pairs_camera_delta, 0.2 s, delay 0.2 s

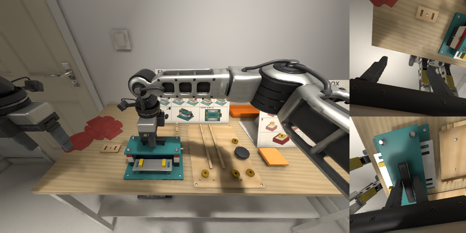R -77 84 420, 0 80 61, 1 -61 80, 24. L -336 77 311, 0 79 61, 100 0 1, 87. Base. Head 0 37. Camera 441, 0 -80 -61

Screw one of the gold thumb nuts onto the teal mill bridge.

R: position x=+0 y=-10 z=-7 rotation rx=+0.1 ry=+0.1 rz=+0.0 grip=+10 | base forward=+0 left=+0 turn_left=+0.0 | head pan=-0.1 tilt=+0.0
